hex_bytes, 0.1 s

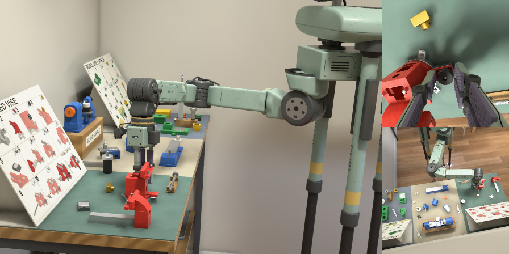R -115 511 1441, 2 99 -14, 37 12 92, 29. Base. Camera 1355, 1 24 97, 100 -4 0

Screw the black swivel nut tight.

8008008007FD7F36A4C1B800800800
